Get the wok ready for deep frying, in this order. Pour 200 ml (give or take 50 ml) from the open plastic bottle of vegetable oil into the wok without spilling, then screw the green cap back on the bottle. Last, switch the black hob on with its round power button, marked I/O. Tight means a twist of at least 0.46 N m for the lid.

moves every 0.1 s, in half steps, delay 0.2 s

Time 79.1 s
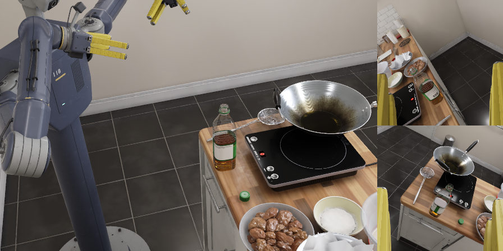C538 R434659555581542542553479418110e390675454 L464681652499524403406533509110e406694767

hold
L504508494
L510518486501498502500
L519536475499496504500
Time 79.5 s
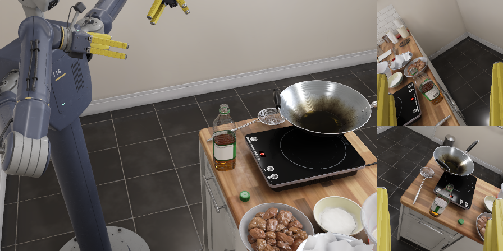C538 R434659555581542542553479418110e390675454 L464681652499524403406533509110e407694767

L529554461500494506500
L540570449501492510500
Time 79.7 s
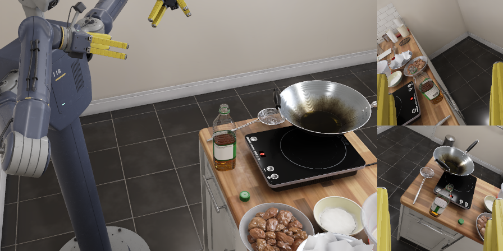C538 R434659555581542542553479418110e390675454 L466685649500524403405531508110e409694767

L545584438499490511500
L547592433499488511500
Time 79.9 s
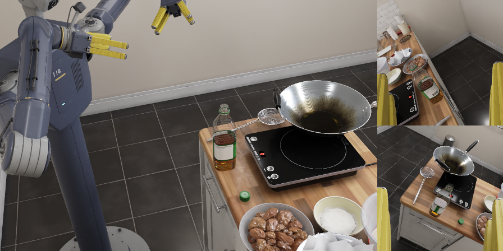C538 R434659555581542542553479418110e390675454 L471693643502524403404528505110e415694765

L549592433500488513500
L551592432500488513500
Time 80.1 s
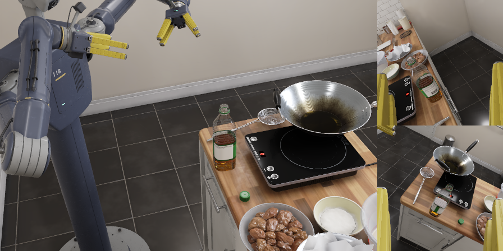C538 R434659555581542542553479418110e390675454 L476703636504524403403524501110e423696763

L551594434499488511500
L551594434499488511500
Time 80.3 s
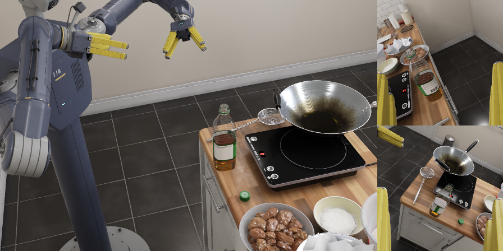C538 R434659555581542542553479418110e390675454 L481713628507524403402519498110e432700759

L551594434500488513500
L550594435500488513500
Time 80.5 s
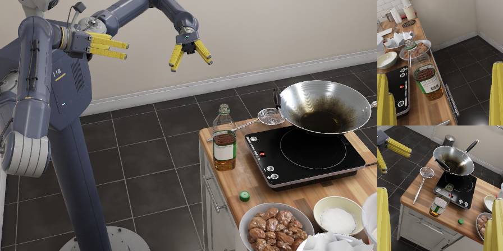C538 R434659555581542542553479418110e390675454 L487723621510523403401515494110e441705754

L551592434499488511500
L551592434499488511500
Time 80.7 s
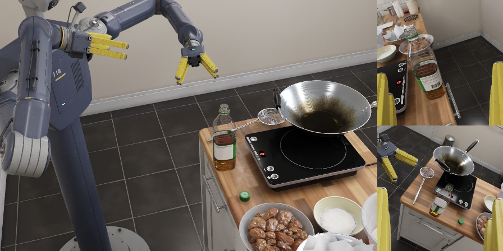C538 R434659555581542542553479418110e390675454 L492734613512524404401510490110e450711749

L551594434499488511500
L549588439499490509500
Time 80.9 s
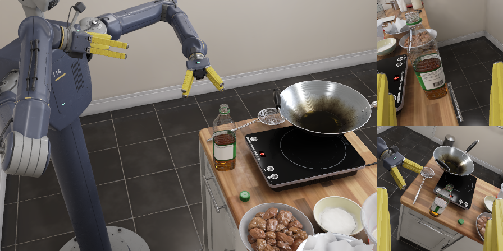C538 R434659555581542542553479418110e390675454 L498744605515524404401505486110e457717742

L544578449500492506500
L534560463501494504500
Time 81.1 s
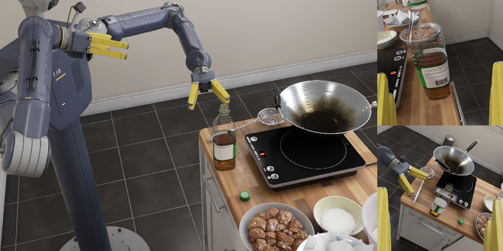C538 R434659555581542542553479418110e390675454 L503753598517523404401502483110e464723734

L525540475
L514522487
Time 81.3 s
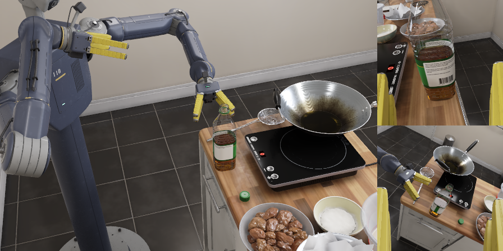C538 R434659555581542542553479418110e390675454 L506760593518524405402500481110e467727729

hold
L503502501
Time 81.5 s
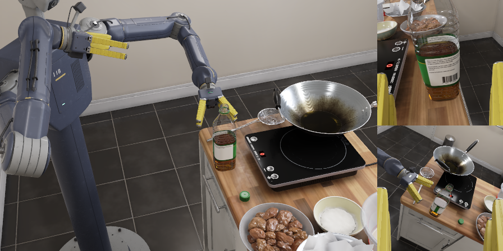C538 R434659555581542542553479418110e390675454 L508763591519524405402500481110e468729727

hold
hold
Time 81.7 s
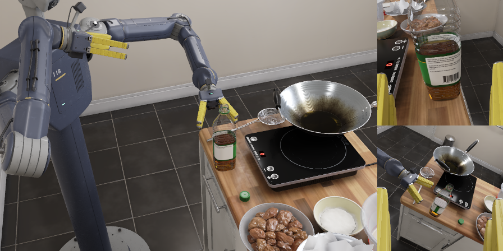C538 R434659555581542542553479418110e390675454 L508763592519524405402500480110e468729727

hold
L502502493
L504504482
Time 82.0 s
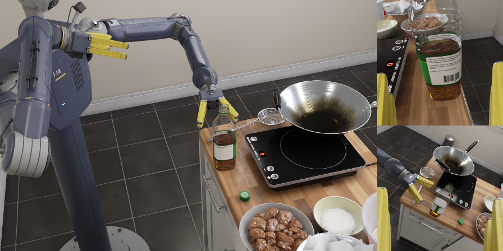C538 R434659555581542542553479418110e390675454 L508763592519524405402500480110e468729727

L507508466
L509512453
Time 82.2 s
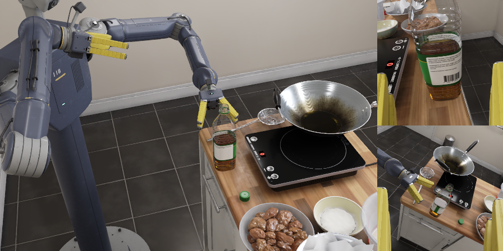C538 R434659555581542542553479418110e390675454 L508763590519524405402500480110e470728725

L514516440500502500500
L515518434
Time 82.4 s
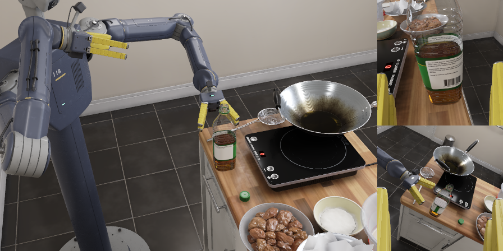C538 R434659555581542542553479418110e390675454 L509764586519524405402500480110e474727720

L514518434
L514514440500500500500
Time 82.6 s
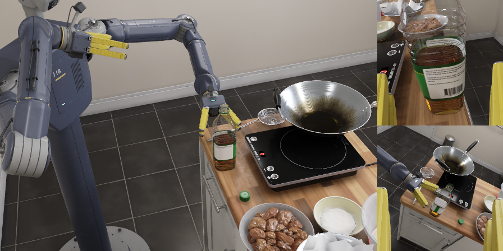C538 R434659555581542542553479418110e390675454 L511766579518524405402500481110e478728713

L512512454
L507510466500500500460
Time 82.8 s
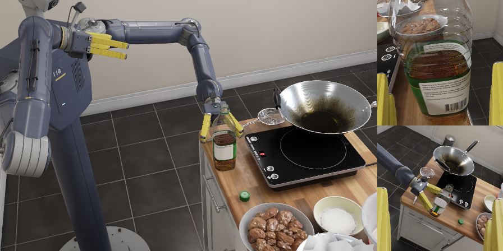C538 R434659555581542542553479418110e390675454 L512768572518524405402500482110e482728707

L505506477500500500460
L504504488500500500460
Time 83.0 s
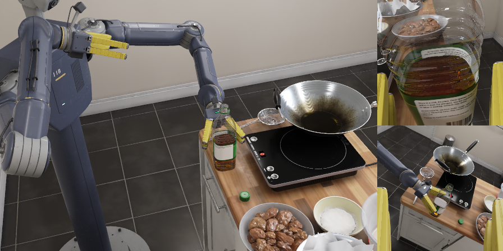C538 R434659555581542542553479418110e390675454 L513769567518524404402500482110e483729703

L501502496500500500460
L499502498500500500460
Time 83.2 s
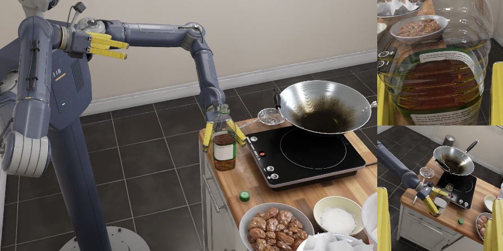C538 R434659555581542542553479418110e390675454 L514770565517524404402500482103e484730701

L500500500500500500460
L500500500500500500490
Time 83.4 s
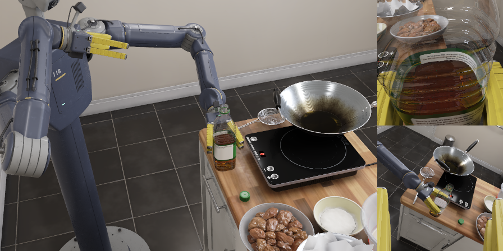C538 R434659555581542542553479418110e390675454 L513770564517524404402500482080e484730701

L500500500502500499490
L500500500502500499490
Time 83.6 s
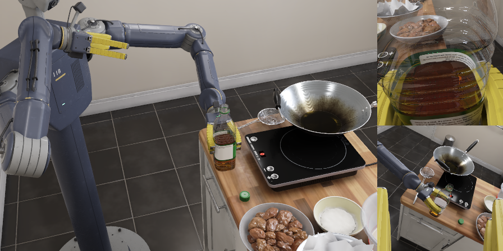C538 R434659555581542542553479418110e390675454 L513770564517524404402500482074e484730701

L501500502500500500490
L501500502500500500490
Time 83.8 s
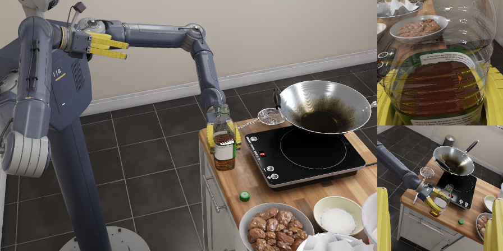C538 R434659555581542542553479418110e390675454 L513770564517524405402500482073e484729701

hold
hold
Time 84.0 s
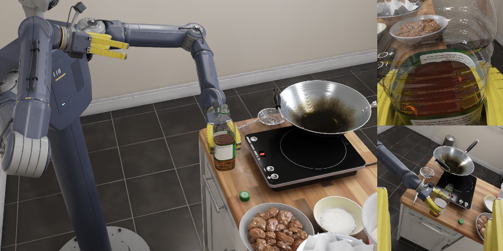C538 R434659555581542542553479418110e390675454 L513770564517523404402500482073e484730701

hold
hold
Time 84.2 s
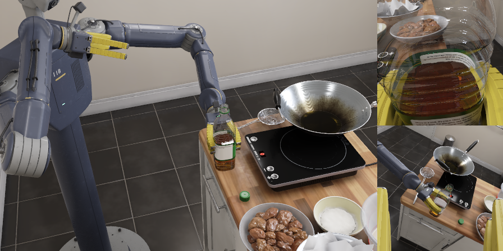C538 R434659555581542542553479418110e390675454 L513770564517524404402500482073e484730701

hold
hold
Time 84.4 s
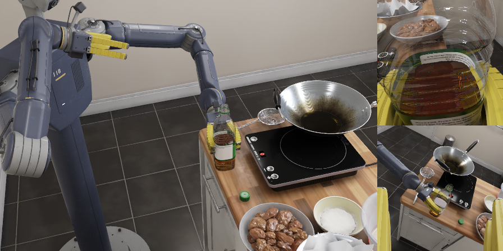C538 R434659555581542542553479418110e390675454 L513770564517524404402500482073e484730701

L500488500501498502500
L502476499
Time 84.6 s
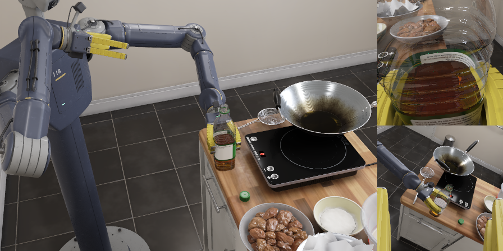C538 R434659555581542542553479418110e390675454 L513770564517524404402500482073e484730701

L506460498499496504500e513448495
L512450498499492509500e516438492
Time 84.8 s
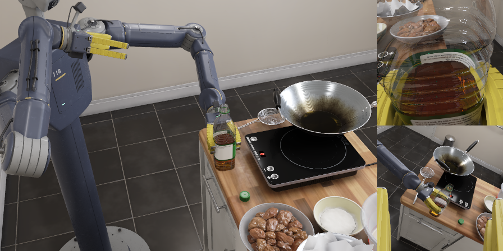C538 R434659555581542542553479418110e390675454 L513769564518524405402499481073e485726701

L523446494496484514500e518430485
L535448490493480517500e518434477
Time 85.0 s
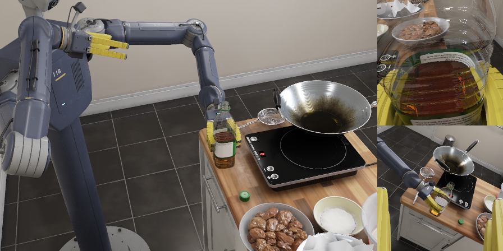C538 R434659555581542542553479418110e390675454 L514764564519524405402497479073e487719700

L548456486492478520500e516448471
L556462485493476522500
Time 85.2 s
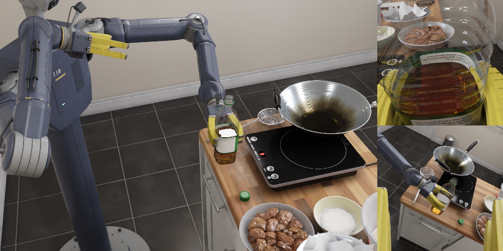C538 R434659555581542542553479418110e390675454 L517759563524523406404490473073e489713698

L559468482491474522500
L561470481488474521500
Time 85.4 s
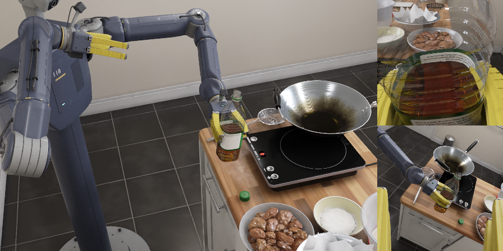C538 R434659555581542542553479418110e390675454 L523754562530522407408482465073e490708695

L561470481488476521500
L562474483488474521500
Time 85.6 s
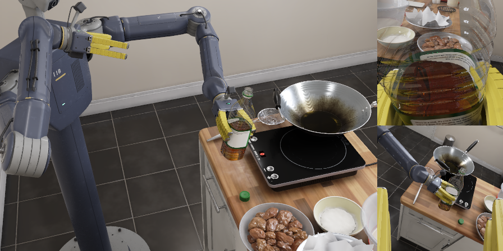C538 R434659555581542542553479418110e390675454 L530751560538522410414473458073e491707691

L563482481486474522500
L565488480484476520500
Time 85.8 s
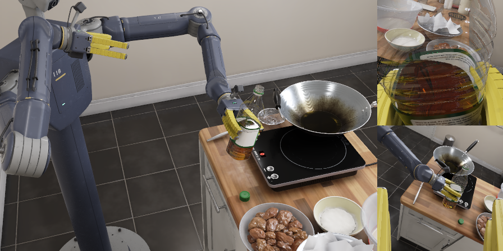C538 R434659555581542542553479418110e390675454 L537748558544521413420464451073e493705687

L565492480483476518500
L565496480483476518500
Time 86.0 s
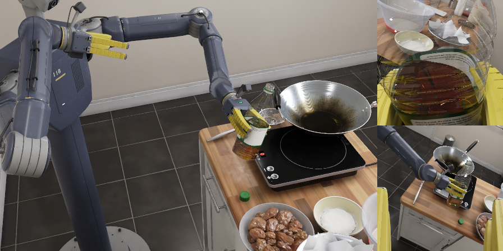C538 R434659555581542542553479418110e390675454 L544747555550520416428455447073e494707683

L568498481481476519500
L568500481481476519500
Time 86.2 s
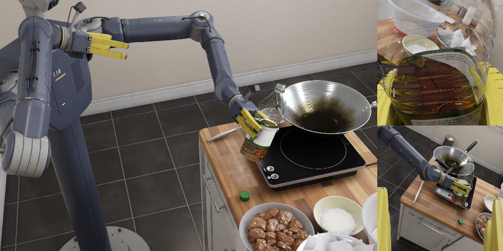C538 R434659555581542542553479418110e390675454 L551746553556518419437447444073e494709678

L566498482480476517500e505522447
L565498480480476517500e503522446
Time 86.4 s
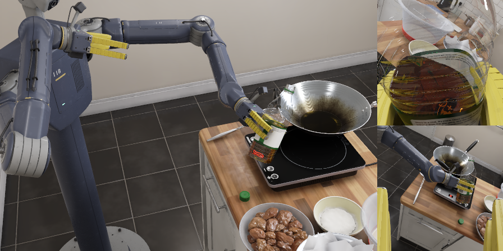C538 R434659555581542542553479418110e390675454 L559746551562517424446438443073e495712673

L565498480478476516500e502528442
L566498482478476516500e499530441
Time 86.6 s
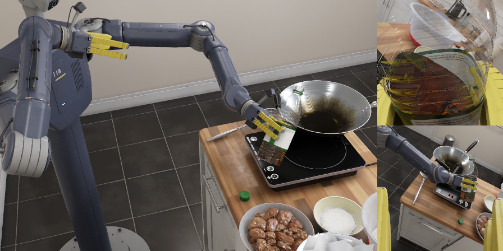C538 R434659555581542542553479418110e390675454 L566746548568516428456431443073e495715667

L562498483475478515500e497530442
L554498486475480515500
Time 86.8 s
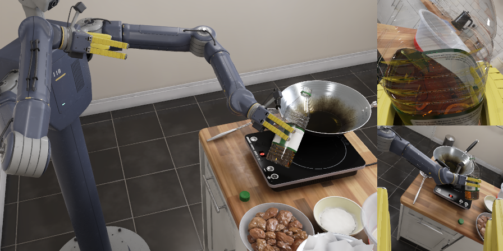C538 R434659555581542542553479418110e390675454 L573746546573514433465424445073e495718660

L544494492477486512500
L534492499475490513500
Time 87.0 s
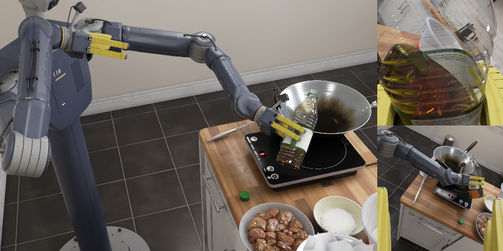C538 R434659555581542542553479418110e390675454 L580746544577513438474417450073e495721654

L522492507475494513500
L510492511476498510500
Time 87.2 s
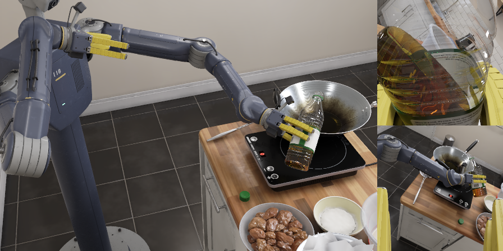C538 R434659555581542542553479418110e390675454 L585746544580511441480412456073e494724651

L506490513477498508500
L504492511481500506500
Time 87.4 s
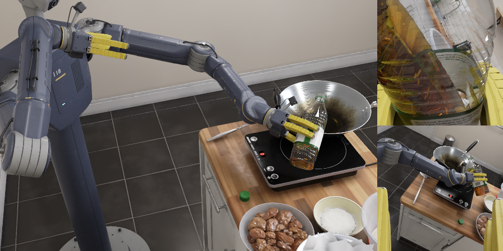C538 R434659555581542542553479418110e390675454 L587745544580510441485408465073e493727652

L502494506487500505500
L501496504491500505500
